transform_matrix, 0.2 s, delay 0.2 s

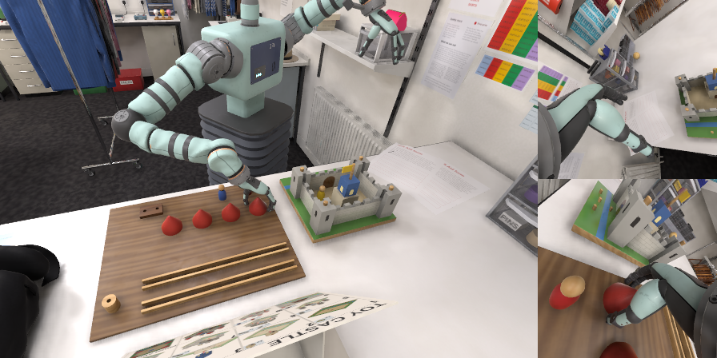R 331 -389 980, 0 0 -100, 92 40 0, 60, tips 13 3 105, 18 76 106, 3 75 105. L 468 -6 1354, 0 0 -100, -100 0 0, 81, tips 13 10 103, 18 -89 104, 3 -90 105. Base. Camera 666 -845 1567, -42 64 -65, 82 58 4
right matrix: -0.402 0.916 -0.001 0.331 0.916 0.402 0.001 -0.389 0.001 0.000 -1.000 0.980; gripper: 0.060; thumb: 0.013 0.003 0.105; index: 0.018 0.076 0.106; middle: 0.003 0.075 0.105
left matrix: 0.000 -1.000 0.001 0.468 -1.000 0.000 0.001 -0.006 -0.001 -0.001 -1.000 1.354; gripper: 0.081; thumb: 0.013 0.010 0.103; index: 0.018 -0.089 0.104; middle: 0.003 -0.090 0.105
base: 0.000 0.000 0.000

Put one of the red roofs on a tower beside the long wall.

right matrix: -0.402 0.916 0.000 0.331 0.916 0.402 0.000 -0.389 0.000 0.000 -1.000 0.977; gripper: 0.049; thumb: 0.013 0.006 0.105; index: 0.018 0.069 0.106; middle: 0.003 0.069 0.105
left matrix: 0.001 -1.000 0.001 0.468 -1.000 -0.001 0.002 -0.006 -0.002 -0.001 -1.000 1.354
